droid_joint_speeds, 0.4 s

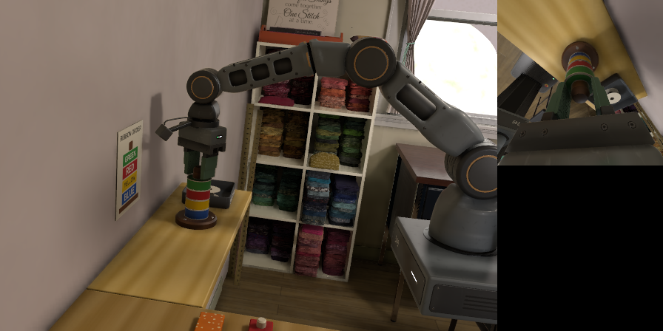R joints 3 47 64 0 69 120, 640 -30 123, 0 0 -100, 84 -54 0, 37. Torso joints 503. Camera 478 1049 457, 5 -96 -28, -99 -8 9

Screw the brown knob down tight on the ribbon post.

[0.00, -0.01, 0.01, 0.00, -0.02, -2.15, 0.63, 0.000]
